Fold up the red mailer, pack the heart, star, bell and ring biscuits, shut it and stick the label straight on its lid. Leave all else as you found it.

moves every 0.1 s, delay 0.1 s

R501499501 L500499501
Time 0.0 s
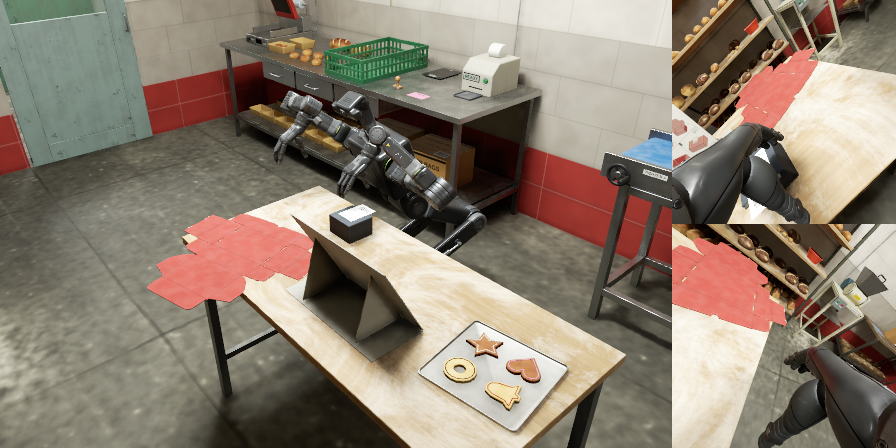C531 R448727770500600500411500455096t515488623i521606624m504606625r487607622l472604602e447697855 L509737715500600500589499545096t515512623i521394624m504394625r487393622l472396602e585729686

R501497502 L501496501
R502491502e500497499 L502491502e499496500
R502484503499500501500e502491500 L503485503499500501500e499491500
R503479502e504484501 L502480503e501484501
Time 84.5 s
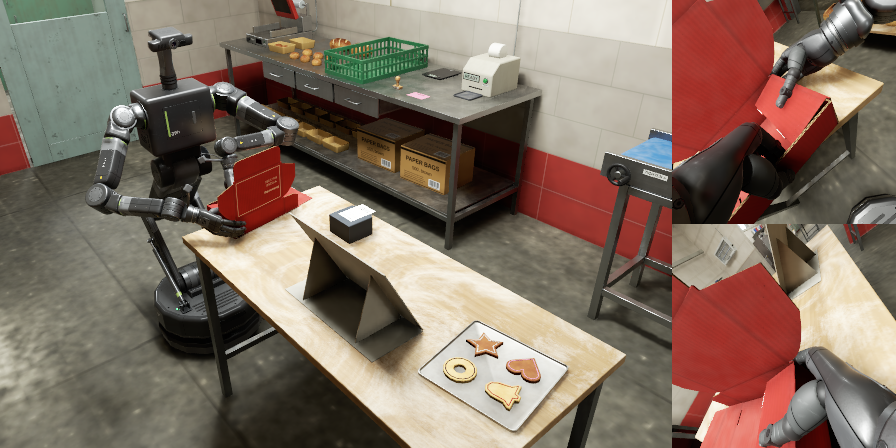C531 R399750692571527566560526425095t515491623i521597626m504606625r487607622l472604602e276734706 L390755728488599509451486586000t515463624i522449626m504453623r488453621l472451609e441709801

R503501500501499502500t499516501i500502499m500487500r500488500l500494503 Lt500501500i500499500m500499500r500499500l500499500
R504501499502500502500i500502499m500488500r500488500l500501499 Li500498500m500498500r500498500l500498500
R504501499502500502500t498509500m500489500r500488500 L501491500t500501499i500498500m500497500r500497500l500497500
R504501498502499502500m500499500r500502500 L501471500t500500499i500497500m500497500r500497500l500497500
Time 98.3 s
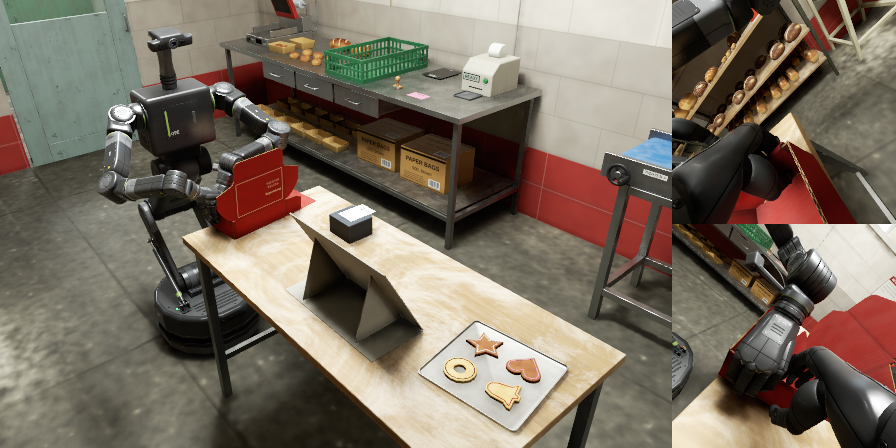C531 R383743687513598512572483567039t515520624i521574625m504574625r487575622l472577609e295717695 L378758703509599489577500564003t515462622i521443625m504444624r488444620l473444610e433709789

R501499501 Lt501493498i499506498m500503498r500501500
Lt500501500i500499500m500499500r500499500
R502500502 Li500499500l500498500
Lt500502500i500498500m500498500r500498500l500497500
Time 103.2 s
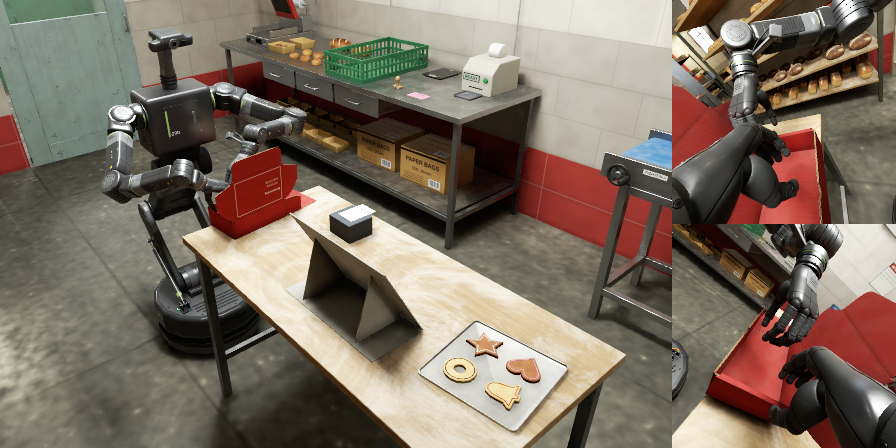C531 R391738696508599506581490558040t515520624i521574626m503575626r487575622l472577609e299717695 L398735724479598493532514594034t515477624i522429625m504429625r488428621l473426610e450703819

R526501535496514506500 L523495521503484511500
R524510532496513506500 L524495521503484510500
R517523524497509504500 L524496520502484510500
R508536512e502512508 L524497519502484511500
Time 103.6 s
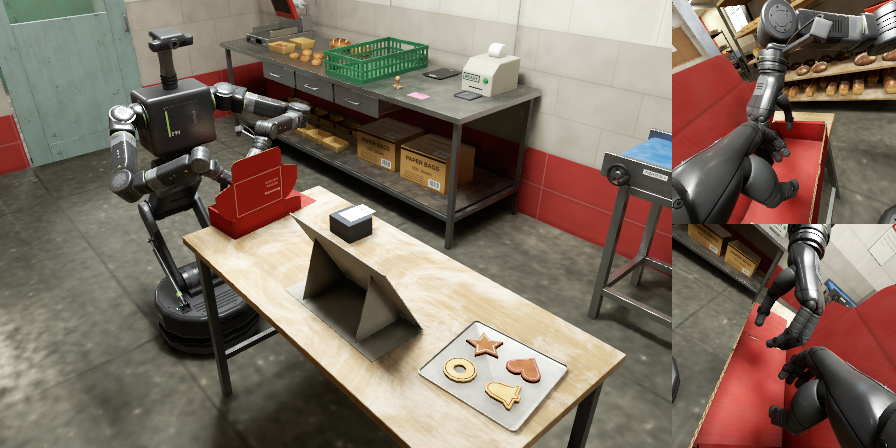C531 R400741708501600501590499544040t515520624i521574626m504575626r487575622l472577609e305717697 L406733731468594491511513599034t515477624i522429625m504429625r488428621l473426610e452702830

R500534503 L524498516503484511500
R498518499 L524500512503484511500
R498504499500500500500 L525502510503484510500
L526503510502483510500
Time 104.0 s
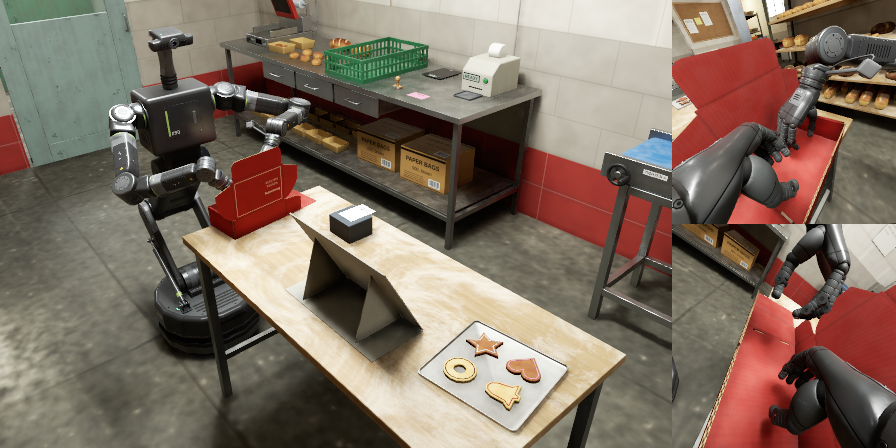C531 R401751709500600500590500543040t515520624i521574626m504575626r487575622l472577609e305721699 L416733737456589485486510599034t515477624i522429625m504429625r488428621l473426610e452701843

L526502509502483511500
R499499501 L526502509502484511500
L526502509503484510500
L526503509503484510500
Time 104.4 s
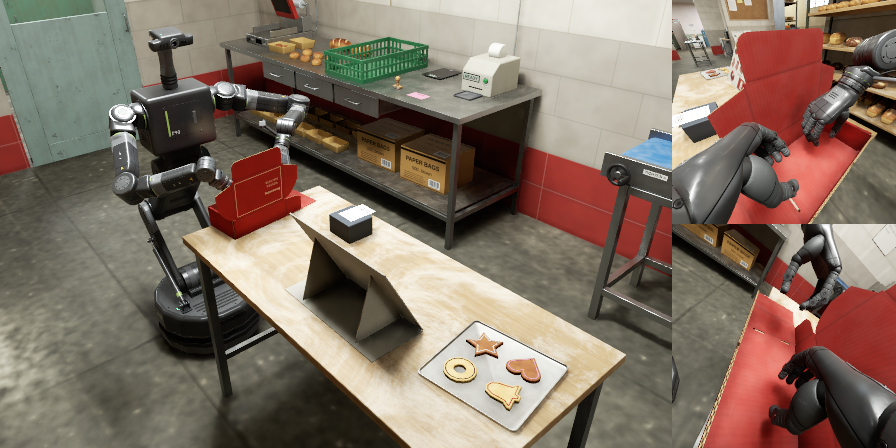C531 R401751709500600500591500542040t515520624i521574626m504575626r487575622l472577609e305721699 L427734741448582476462503593034t515478624i522429625m504429625r488428621l473426610e451700852

L525503509502484510500
L525503509502484511500
L526502509502483511500
L525502509503483510500
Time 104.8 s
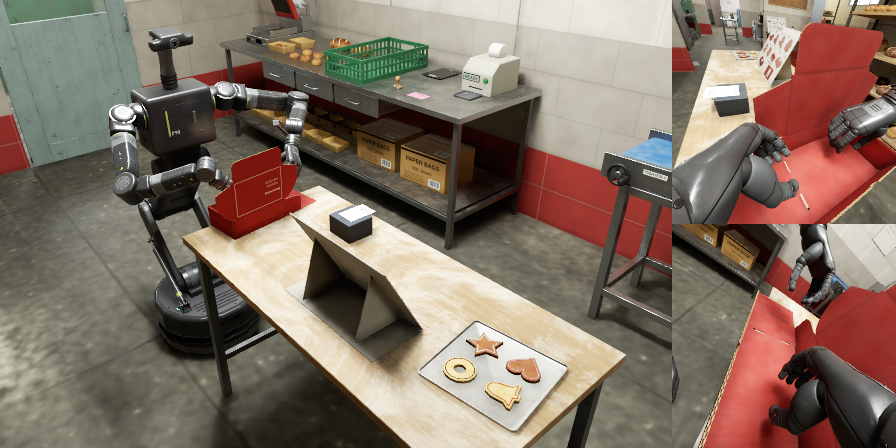C531 R401751709500600500591500543040t515520624i521574626m504575626r487575622l472577609e305721699 L437735744442574466442492581034t515477624i522429625m504429625r488428621l473426610e450698859

L525502509503484510500
L525503509502484510500
L525504508502484511500
L526505506503483511500
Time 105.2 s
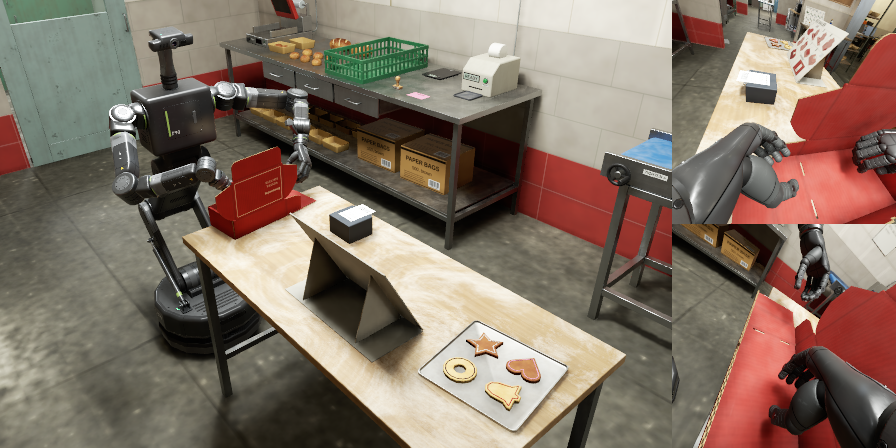C531 R401751709500600500591500543040t515520624i521574626m504575626r487575622l472577609e305721699 L448736747441567455427480566034t515478624i522429625m504429625r488428621l473426610e449697863

L527510496502486509500e502501494
L527521481501490506500
L525528468501494503500
L522532461
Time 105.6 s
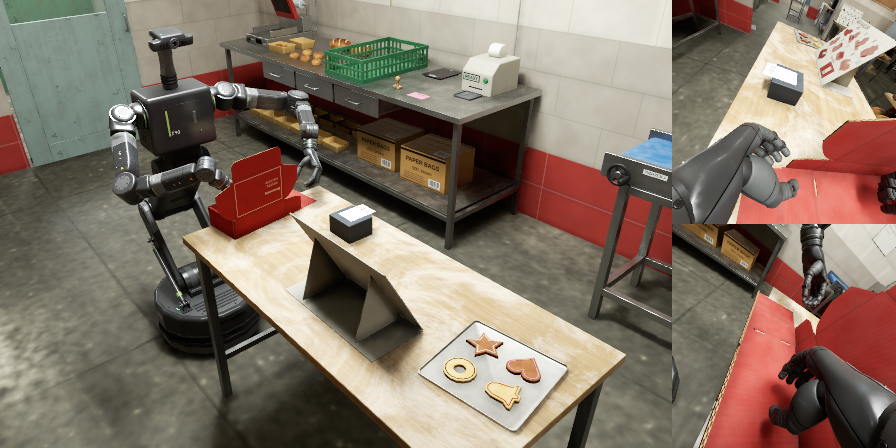C531 R401751709500600500591500542040t515520624i521574626m504575626r487575622l472577609e305721699 L461744741442561446420469551034t515478624i522429625m504429625r488428621l473426610e450701856

L516525468
L507513483
hold
hold
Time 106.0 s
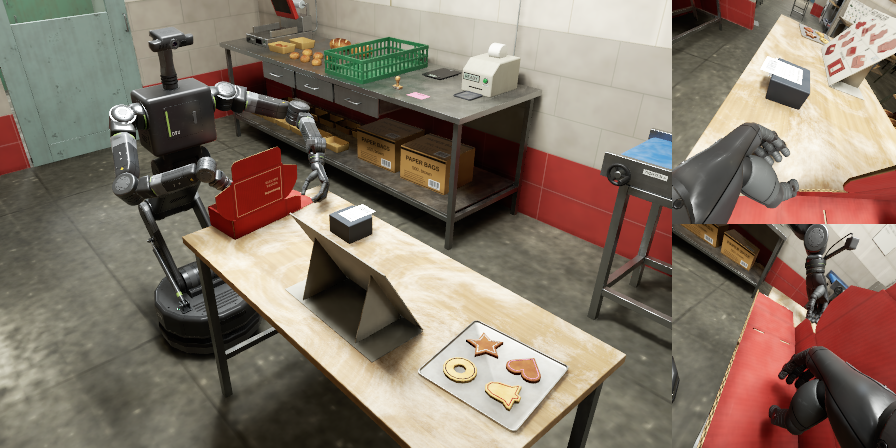C531 R401751709500600500591500542040t515520624i521574626m504575626r487575622l472577609e305721699 L466751733442561446419469550034t515478624i522429625m504429625r488428621l473426610e450706847

hold
hold
hold
R499499499 L499499499
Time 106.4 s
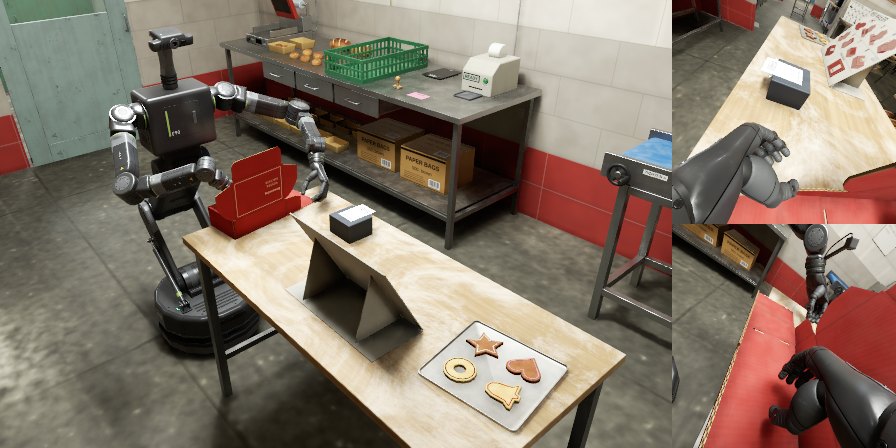C531 R401751709500600500591500543040t515520624i521574626m504575626r487575622l472577609e305721699 L465751733443561445419469550034t515478624i522429625m504429625r488428621l473426610e450706847

R498499499 L498498498
hold
hold
hold
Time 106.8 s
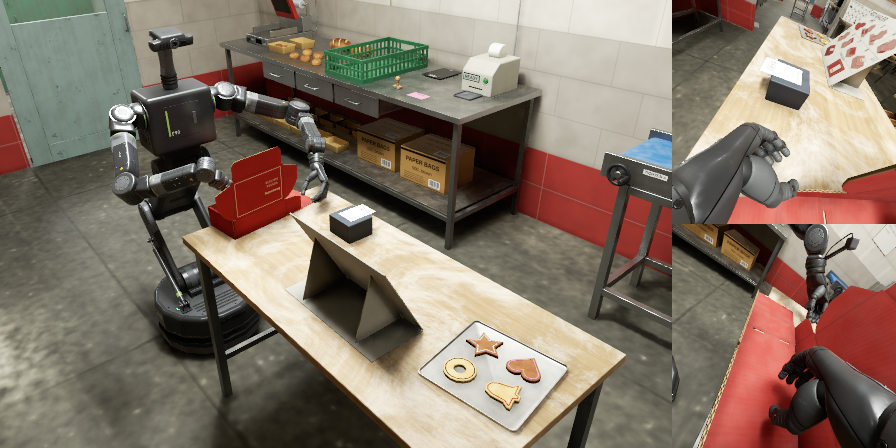C531 R401751709500600500590500543040t515520624i521574626m504575626r487575622l472577609e305721699 L465751732443561446419469550034t515478624i522429625m504429625r488428621l473426610e450706846

hold
Lt515494500i500489501m500495502r500499501
Lt539476493i502467497m500477504r499487502l498496499
Lt550455478i503447486m500444495r497461498l495486498
Lt535442462i504445474m500431479r496444487l491469491
Lt501440456i503467480m501447474r496446476l490463482
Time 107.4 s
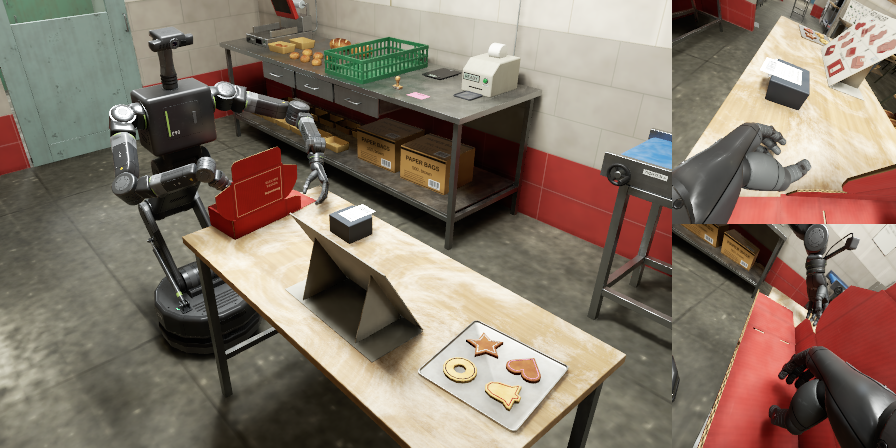C531 R401751709500600500591500543040t515520624i521574626m504575626r487575622l472577609e305721699 L465751732443561446419469550043t555456618i523395622m504401629r487411624l471421609e450706846

Lt487461469i502486489l493471482
Lt490485489i501494494m501496496r499491492l497485488
Lt497501503i497506506m500510508r500502502l499492493
Lt498515511i491536523m499546522r501521514l500505503
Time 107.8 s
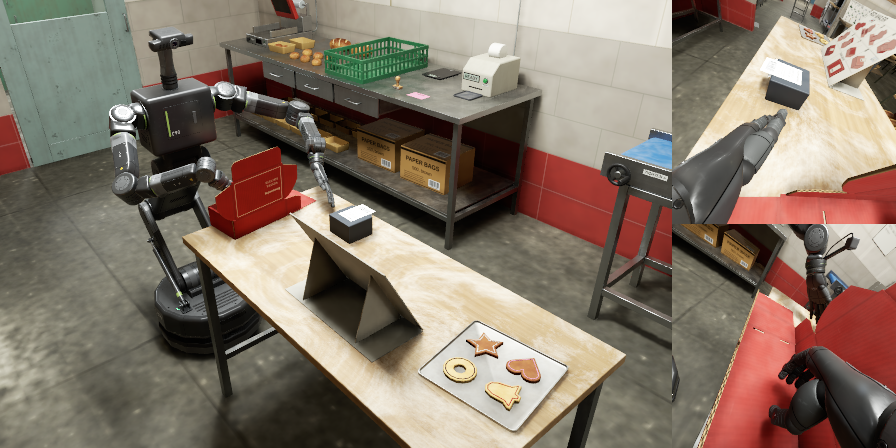C531 R401751709500600500591500543040t515520624i521574626m504575626r487575622l472577609e305721699 L465751732443561445419469550028t559398575i526360601m505349605r483359601l461382590e450706846

Lt488528513i491570527m500588503r504571513l505541516
Lt476539506i496578514m502590465r507593477l514575498
Lt468540495i499552501m502555453r506569451l515567469
Lt477528492i500526496r503527456l504537458
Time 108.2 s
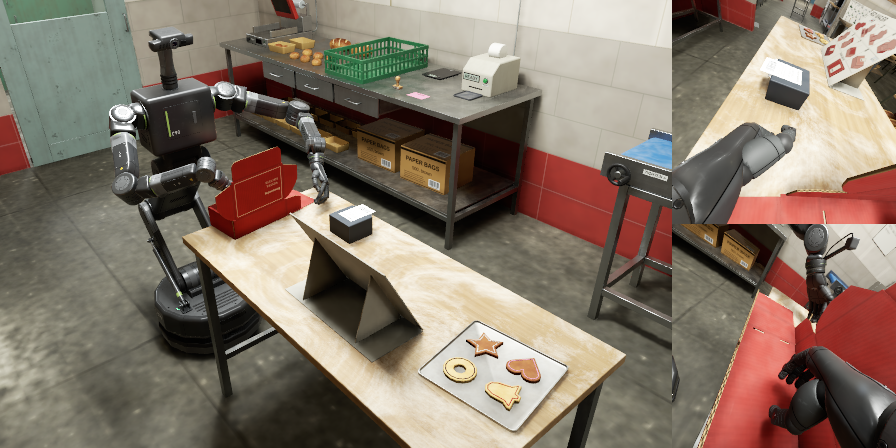C531 R401751709500600500591500543040t515520624i521574626m504575626r487575622l472577609e305721699 L465751732443561446419469550000t546424589i517425629m504440610r487434613l473424603e450706846

Lr501504482
Lt494506498i500502499m500501494r500501493l503501491
R499500500t500497501i500503500m500502500r500502500l500503500 Lt499502499i500502499m500500495r500500496l502500497
R499503500t500491501i500508500m500508500r500508500l500508500 Lt498502499
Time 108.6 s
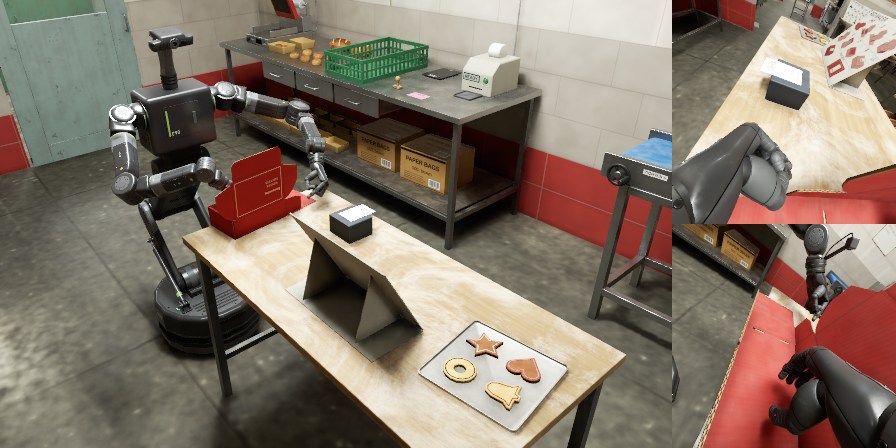C531 R401751709500600500591500543040t515520624i521574626m504575626r487575622l472577609e305721699 L465751732443561445419469550000t524453582i517451625m506457578r490460569l477461561e450706846

R499507500t500487500i500513499m500513499r500513500l500513499 Lt497502498i500501500
R498510500t500484500i500516500m500516500r500516500l500514498 Li500501500
R499510500t500486500i500514500m500514500r500514500l500511497
R499510500l500506498
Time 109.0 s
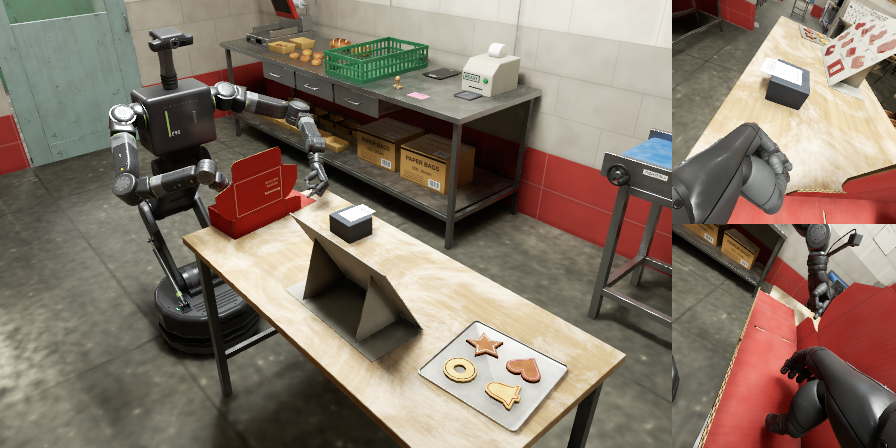C531 R401754709500600500591500543066t515507625i521588626m504588625r487588622l472591608e305722700 L465751732443561445419469550000t521456580i517452625m506457574r490460566l478461560e450706846

R499510500
R499510500l500502499
R499510500
R499510500
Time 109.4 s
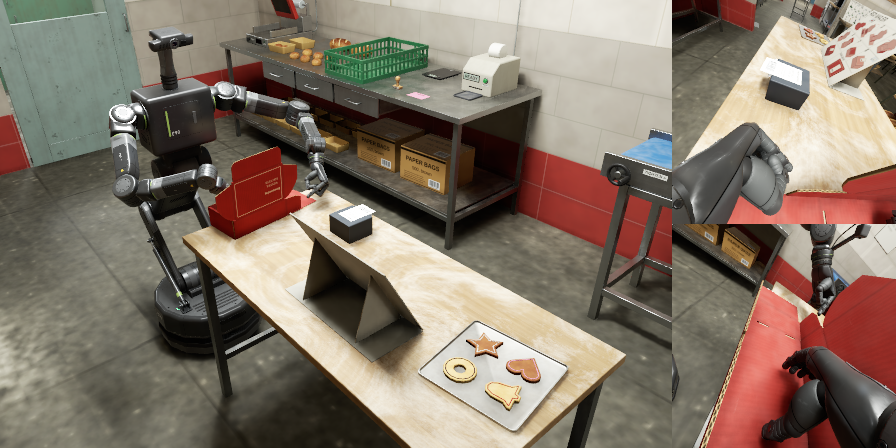C531 R401759709500600500591500543083t515498625i521596626m504596626r487597622l472596607e305725701 L465751732443561446419469550000t521456580i517453624m506457574r490460566l478461560e450706846

R499510500
R499509500
R499508500
R498509500
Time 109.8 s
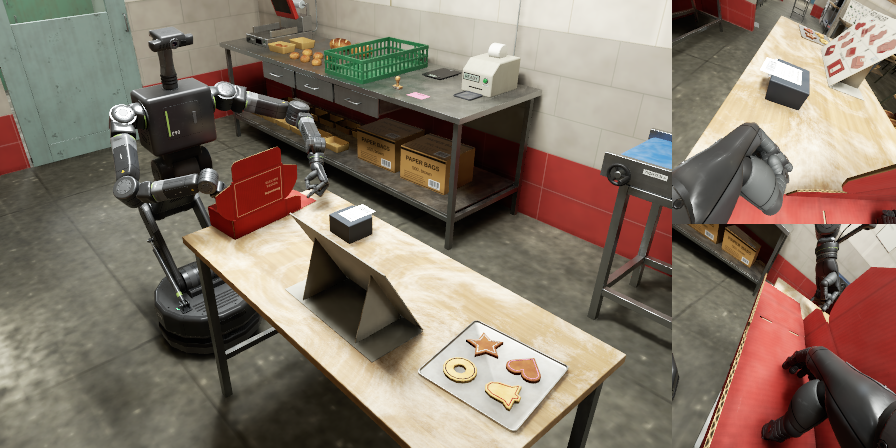C531 R401763709500600500590500543083t515498625i521596626m504596625r487597622l473595607e304726702 L465751732443561446419469550000t521456580i517453624m506457574r490460566l478461560e450706846

R498512500 L496500498
L484506488
R497512499t501501500 L469512482499500498500
Rm499504501 L460509498498501492500
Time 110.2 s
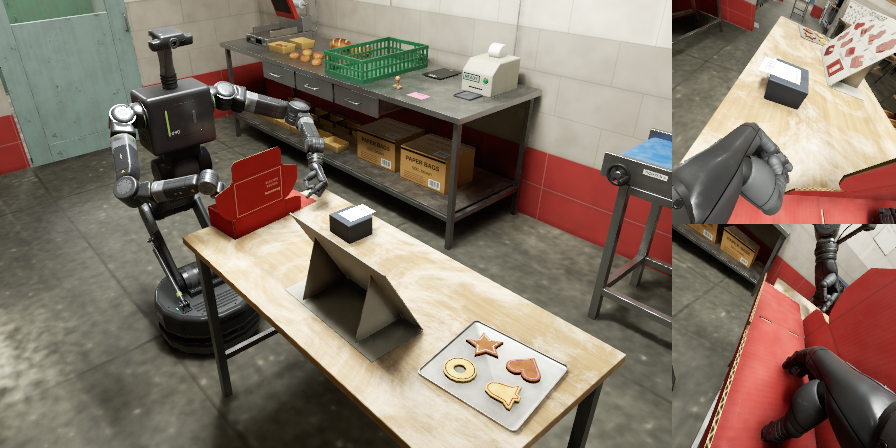C531 R402763709501600500591499543084t514496624i521596626m504594624r487597622l473595607e304726702 L461753730443561445419469550000t521456580i517453624m506457574r490460566l478461560e450708844

Rt501502500 L456502520496501486500
Rm498505501 L452497521495501484500
Rt500503500 L446497507495501484500
Rm498505502 L452498489495501483500
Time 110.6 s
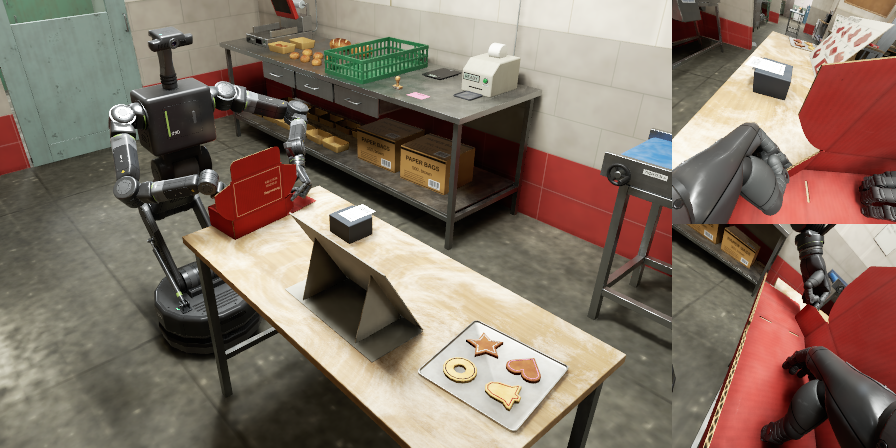C531 R402763709501600500590499543084t514496624i521596626m504594624r487597622l473595607e304726702 L443754734454568443416488552000t521456580i517451625m506457574r490460566l478461560e447711853

Rm499506502 L464498478495500482500
Rt501503501 L477498474495500481500e489528476
Rt502503501 L487499476495499480500e490523477
Rm498506501 L492499479495499479500
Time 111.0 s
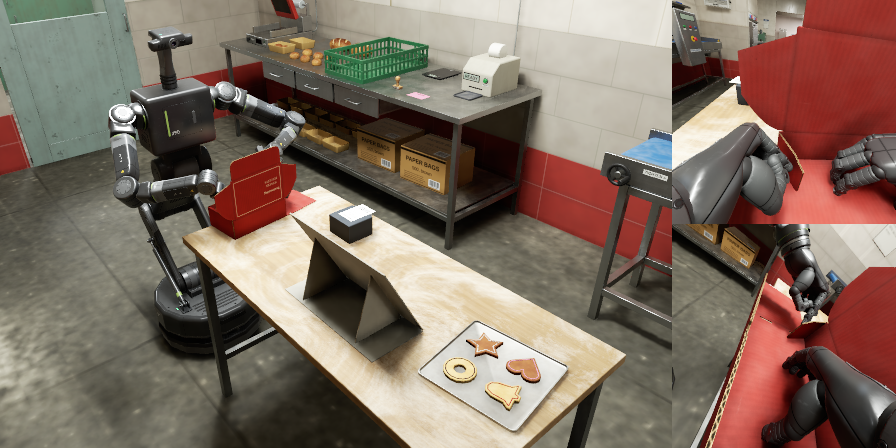C531 R402763709502600500590498543084t514497624i521596626m504595625r487597622l473595607e304726702 L431754728470573439416510553000t521456580i517452625m506457574r490460566l478461560e444721847

Rm498507501 L495500480495498480500
Rt502503501 L498501480495498480500
L499502481495498481500
Rt502503501 L498500492500503490500
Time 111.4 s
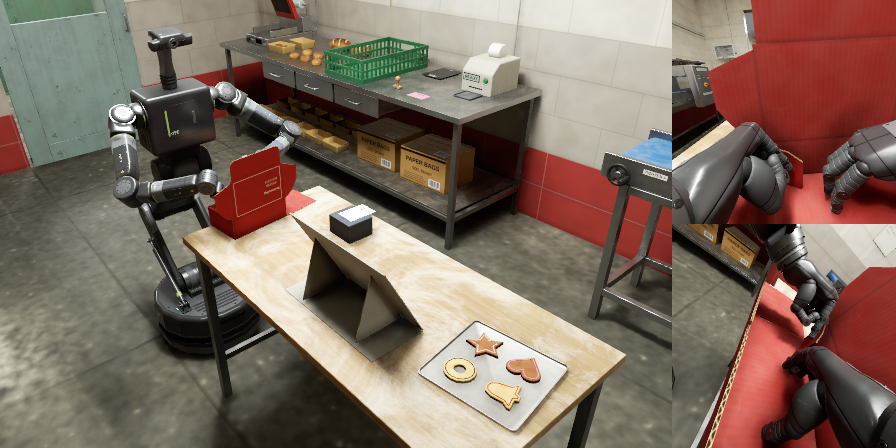C531 R402763709502600500590498543083t515497624i521596626m504595625r487597622l473596607e304726702 L430754719495574433422540549000t521456580i517453624m506457574r490460566l478461560e438731837

Rm498508501 L495498504507509500500
L494495511511513506500
L493496513512514508500i500499500
Rm498508501 L493496512512515508500
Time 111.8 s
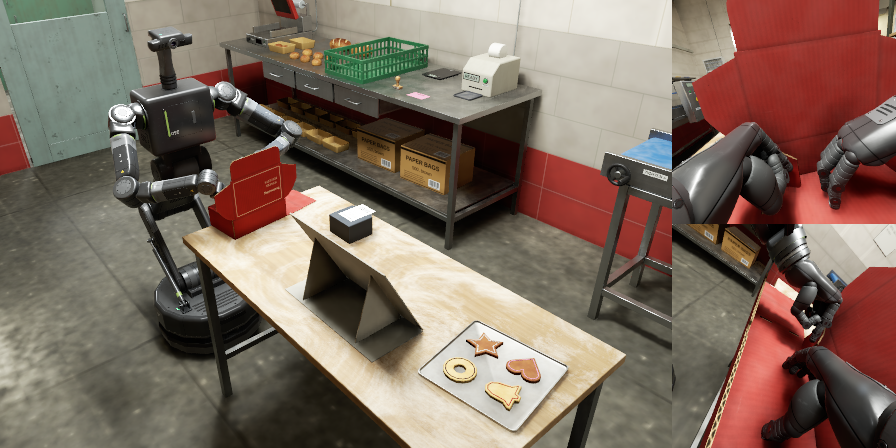C531 R402763709502600500590499543083t515497625i521596626m504595625r487597622l473596607e304726702 L427753720490578439429538559000t521456580i517453624m506457574r490460566l478461560e441726839

L493497512512515508500i500498501e519464505
Rm498509501 L493497512511516506500
L496497513510516504500i499498501
L500497513506518501500
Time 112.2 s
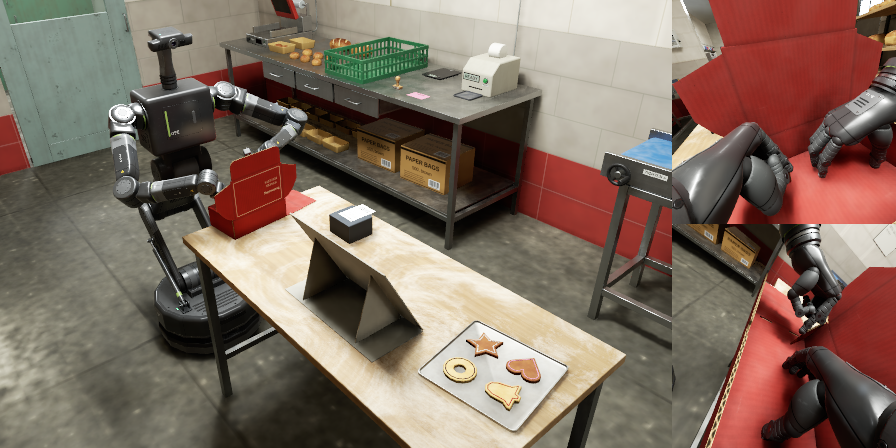C531 R401763709502600500590499543083t515497625i521596626m504595625r487597622l473596607e304726702 L423752726471585456440520578000t521456580i518453624m506457574r490460566l478461560e448712841

Rt502502500 L504498512503519498500
R498512500500501502500 L506498512501519497500
Rm498509500 L506497511500518496500
L505498507500512498500
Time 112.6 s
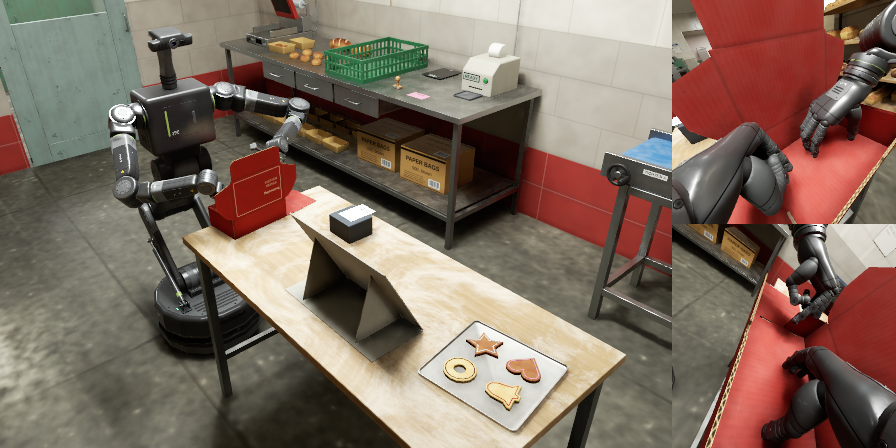C531 R401763709502600500590498543084t515497624i521596626m504596626r487597622l473596607e304726702 L424751733462588470465516592000t521456580i517452624m506457574r490460566l478461560e452699845

L502499503500506499500
R498512500
hold
hold
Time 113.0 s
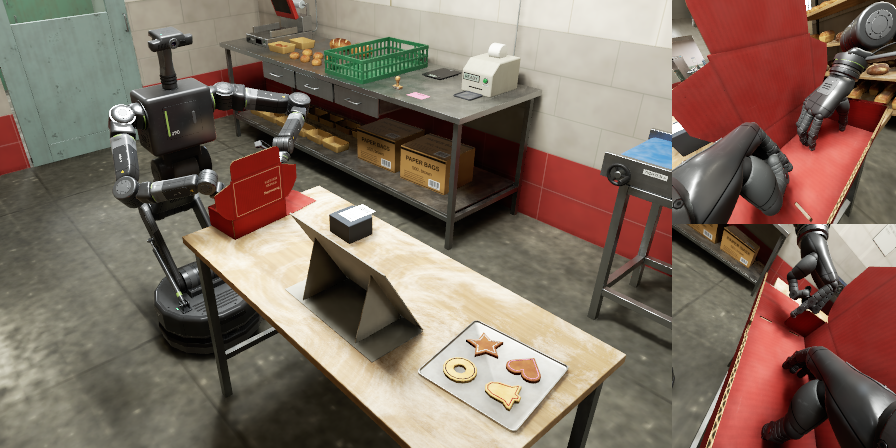C531 R401763709502600499591499543084t515497624i521596626m504598625r487597622l473596607e304726702 L425751734462588473473517595000t521456580i517452624m506457574r490460566l478461560e453697845

Rt503502501m498506501
hold
L501501498
hold
Rt503502500
Rm499506501
Rt501503500i500499500m500501500
Rt501508501i500496500m500498500
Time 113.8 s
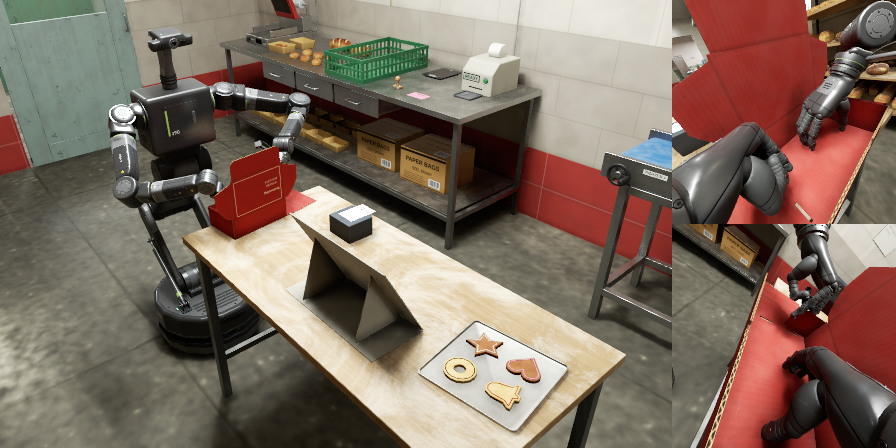C531 R402763709502600500590498543085t515497624i521596626m504597625r487597622l473596607e304726702 L425751734461588473473517595000t521456580i517452624m506457574r490460566l478461560e453698845

Rt500509501m500497500 L501500502501503499500
Rt500507501i500499500 L503499507501510498500
Rt500506501m500498501 L505498510500516497500
Rt500504501i500500501 L506497511500519496500
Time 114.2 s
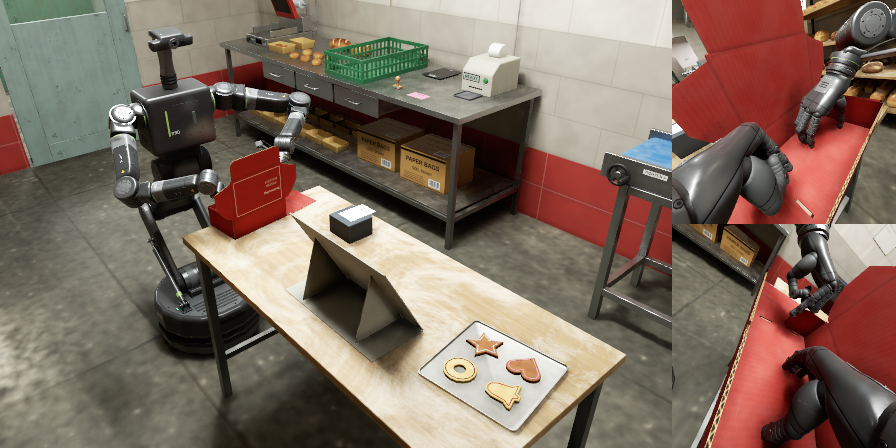C531 R402763709501600499591499542084t515496624i521594625m504597624r487597622l473596607e304726702 L425751736461589476479517596000t521456580i517452624m506457574r490460566l478461560e453696845

Ri500501500m500499501 L506497514498519495500
Rt500503501 L506496518495517495500
L508496523490514496500
L509496526485510497500
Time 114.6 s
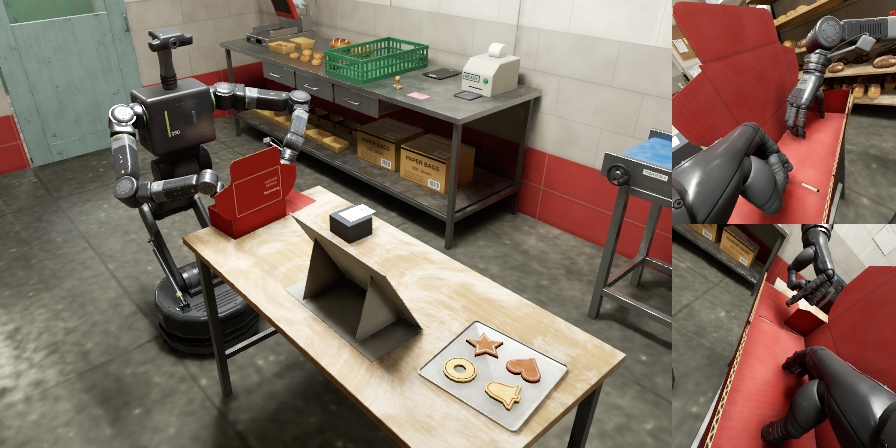C531 R402763709501600500591499542084t515496624i521594626m504597625r487597622l473596607e304726702 L428750742462591483505520598000t521456580i517452625m506457574r490460566l478461560e453696849

L510496528482507497500
L510496529481506497500
L510496528481505497500
Rt501504500 L508498528481505498500
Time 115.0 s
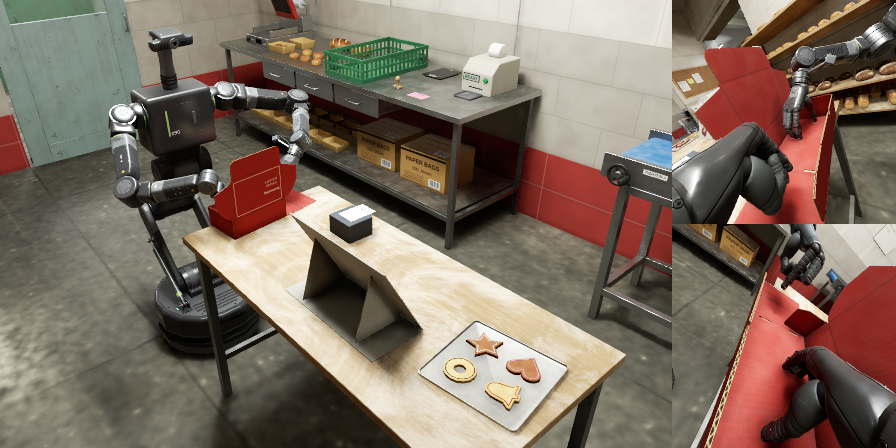C531 R402763709501600499591499542084t514496624i521594626m504596625r487597622l473596607e304726702 L432748754463586464518545588000t521456580i517452625m506457574r490460566l478461560e447699867

L502499524483505498500
L494502517487503499500
L486504511490501500500
Rt501503501 L484505509492500500500
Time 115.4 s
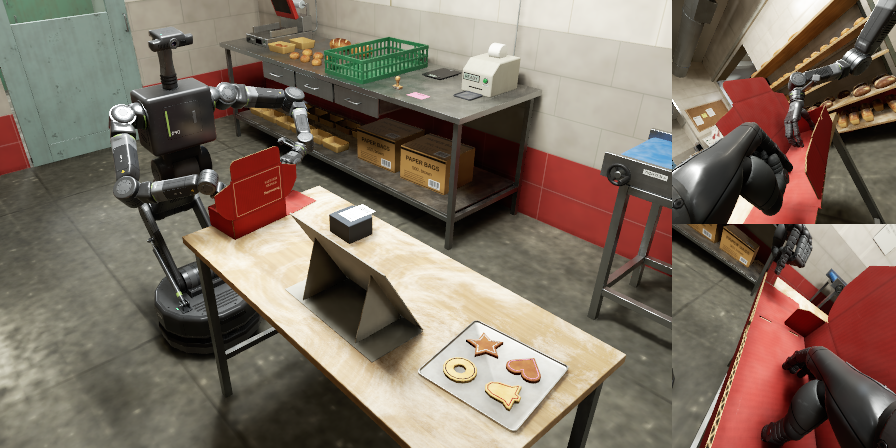C531 R402763709502600499591499542085t515496624i521595625m504597624r487597622l473596607e304726702 L433747762463578449523561576000t521456580i517452624m506457574r490460566l478461560e443699874

L484505509492500500500e482523517
L484510502494500500500e481532510
Ri500501500 L485518492497500501500e483539499
L498515476502499503500e493537482
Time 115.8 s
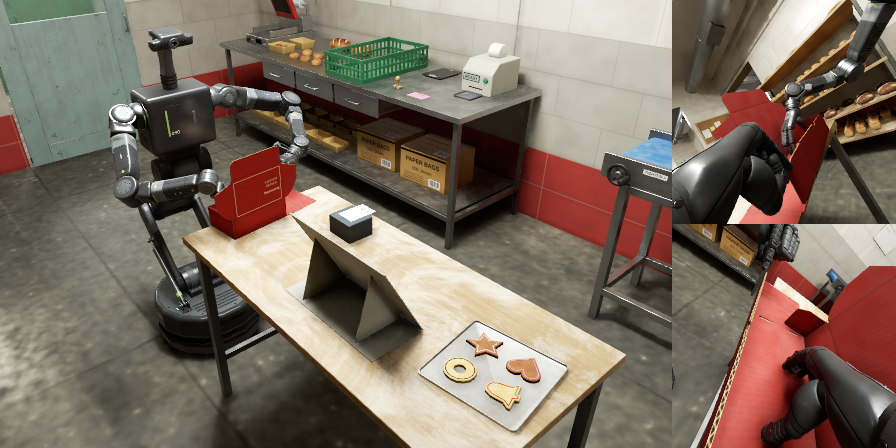C531 R402763709501600499591499542085t514496624i521595625m504597624r487597622l473596607e304726702 L427750765464572441523569569000t521456580i517452624m506457574r490460566l478461560e437708880

Rt501502500 L516505462507499505500e505528466
L518498452510500506500
L505497448512501506500
L490497455514502507500i500499500
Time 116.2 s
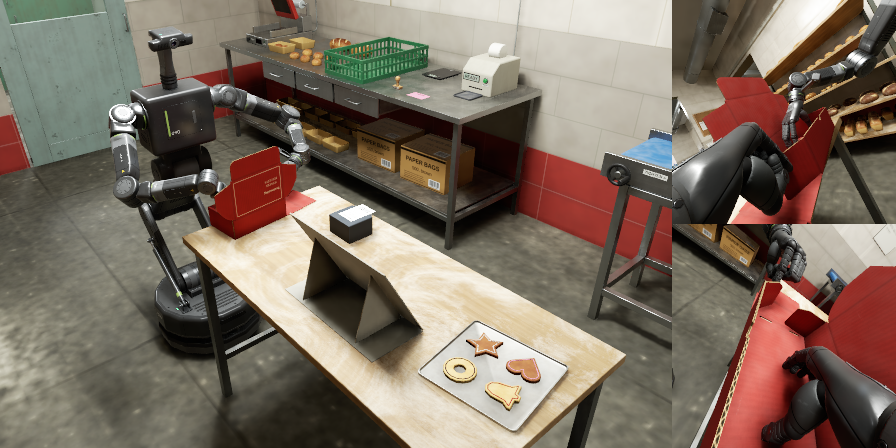C531 R402763709502600499591499542085t514496624i521596625m504597624r487597622l473596607e304726702 L429753753459573446519565574000t521456580i517454624m506457574r490460566l478461560e438720868

L481497465516503507500
L475499476517505507500i500499500
L472500483518505508500i500498501
L470501492518505508500i499497501
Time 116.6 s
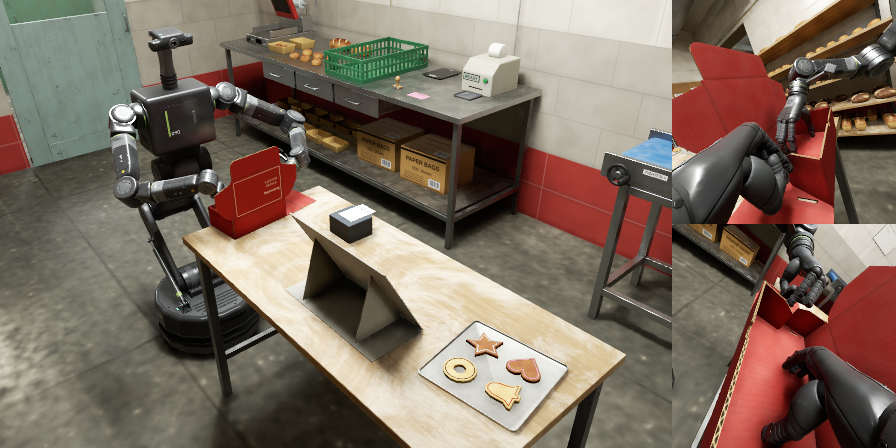C531 R402763709502600499591499542085t515496624i521596625m504596624r487597622l473596607e304726702 L423753738449578464517550585000t521456580i518455623m506457574r490460566l478461560e444719850

L470502498517506508500e507490479
L488497491512505506500i500499501
L515487477i500499501
L529482479497499499500
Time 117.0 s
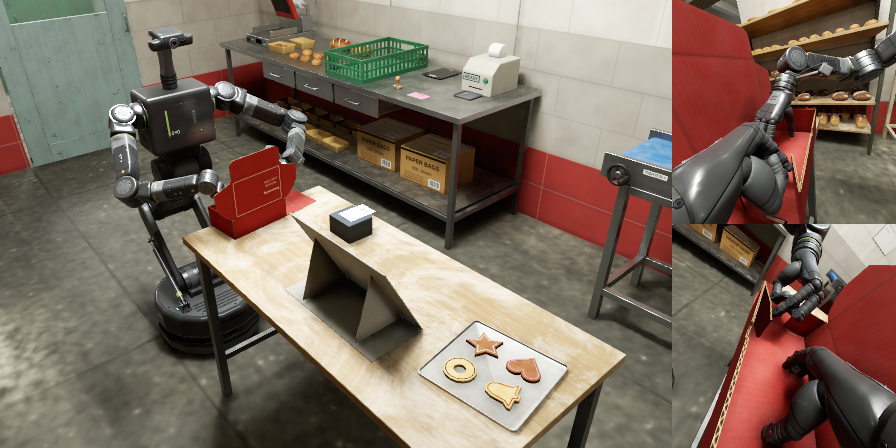C531 R402763709502600499591499542085t515496624i521596625m504596624r487597622l473596607e304726702 L414752735439578487520531593000t521456580i517452624m506457574r490460566l478461560e447715837

L526482493490496495500
L519485508485495493500
L515486514483495493500
L515488517482495494500
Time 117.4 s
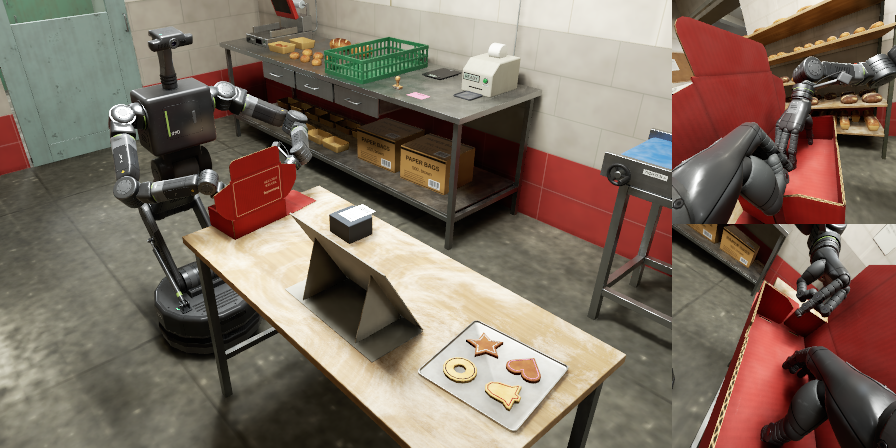C531 R402763709502600500591499542085t515496624i521596625m504596624r487597622l473596607e304726702 L423746732444579475518541589000t521456580i517452625m506457574r490460566l478461560e447715841

L515489519482494495500
L518492526482494497500
L521495533482495499500
L523497537481495501500e476519538
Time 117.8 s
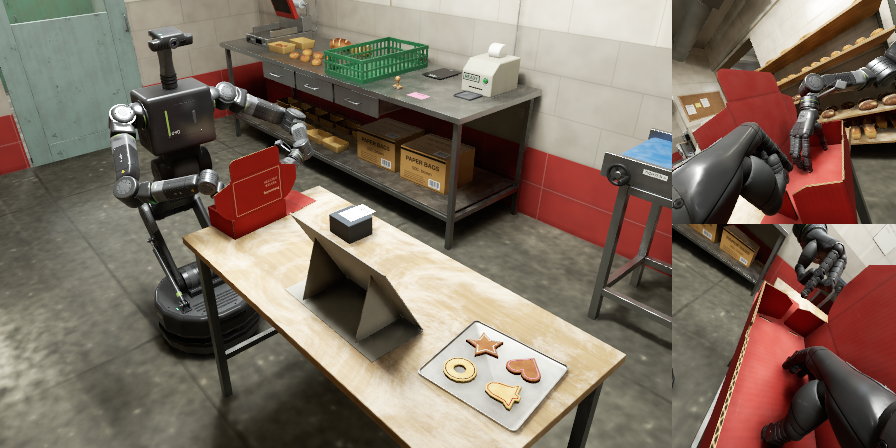C531 R402763709502600500591499542085t515496624i521596625m504596624r487597622l473596607e304726702 L430741740452574452515561578000t521456580i517452625m506457574r490460566l478461560e444717856

L523498537481495502500e470526533
L517499527487496501500e475523521
L508500513494498501500e487512509
hold
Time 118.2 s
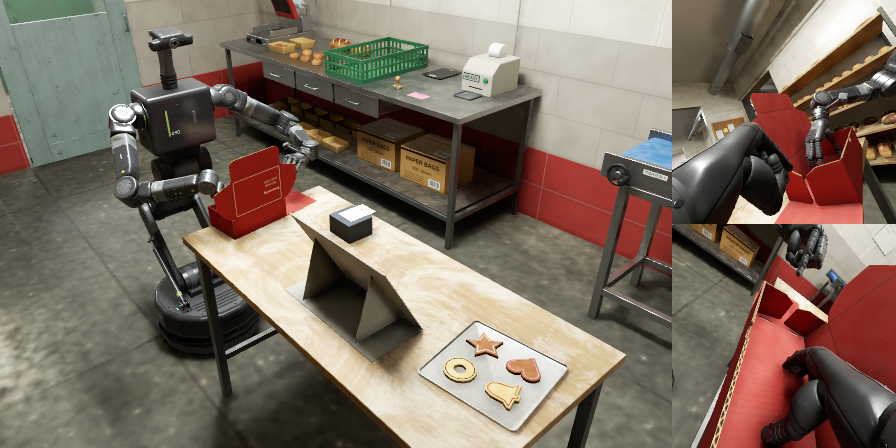C531 R402763709502600499591499542085t514496624i521596625m504596624r487597622l473596607e304726702 L439740753456559432510578562000t521456580i517452625m506457574r490460566l478461560e433725869

hold
hold
Lt500500501i500499500
Lt500499510i499488503m500500507r500500502
Lt498512533i498473504m499492527r500502516l500502508
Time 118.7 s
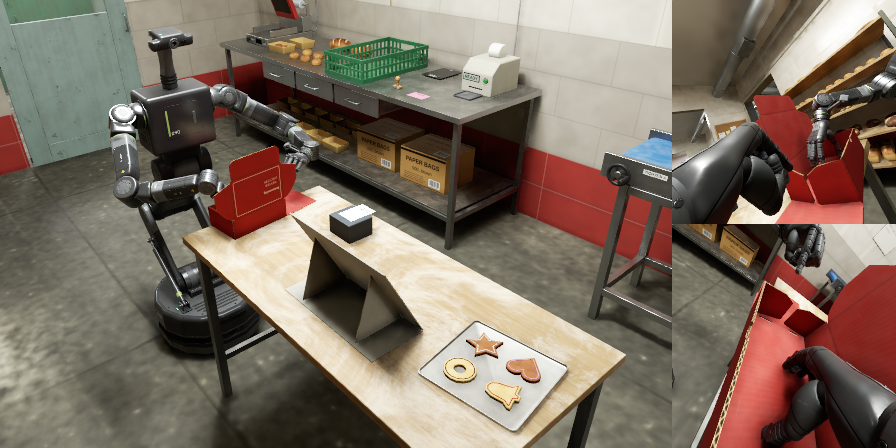C531 R402763709502600499591499542085t515496624i521596625m504596624r487597622l473596607e304726702 L439740754456558431509579561000t521456580i518453624m506457574r490460566l478461560e433726869

Lt495538543i499453502m498466546r498483544l499496531
Lt495551530i503458499m498444541r497450552l496468547
Lt497542510i504469496m499452521r498435534l495435532
Lt499523498i504484496m500473503r500457511l496446511
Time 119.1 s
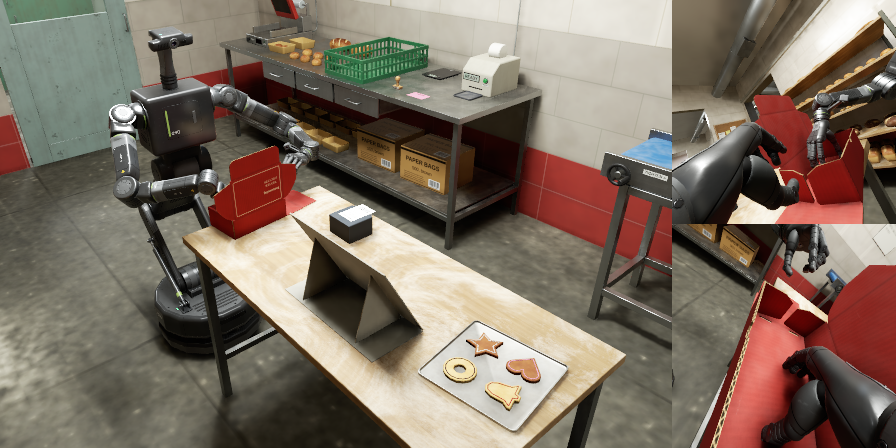C531 R402763709502600499591499542085t515496624i521596625m504596624r487597622l473596607e304726702 L439740754456558432509579561072t515497625i518405627m504414625r487429620l478444604e433726869

Lm500487499r501482499l497472496
Lt500504499r500491498l499490495
Ll499493496
hold
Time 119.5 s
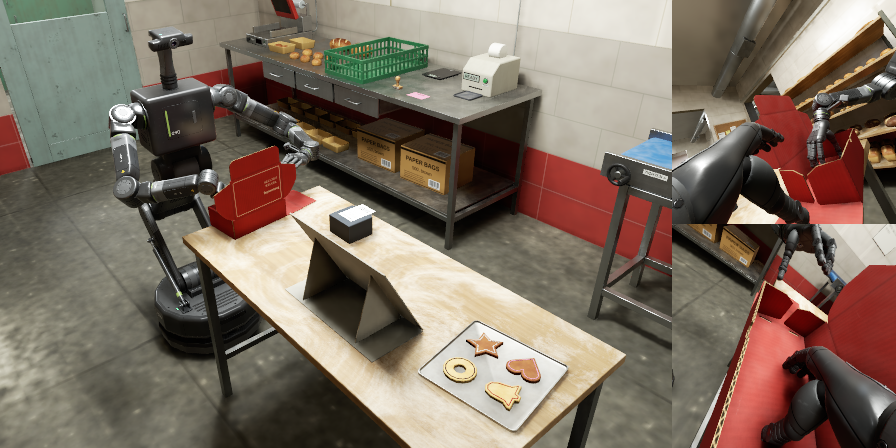C531 R402763709502600499591499542085t515496624i521596625m504596624r487597622l473596607e304726702 L439740754456558431509579561096t515512623i521397625m504395625r488398622l473400605e433726869

Ll499496498
L500500499t500499500i500501500m500501500r500502500l499502501
L505504512495499500500t500494501i500506500m500507500r500507500l500508504e486513506
L512509530488496500500t500488501i500510500m500512500r500513500e465531512
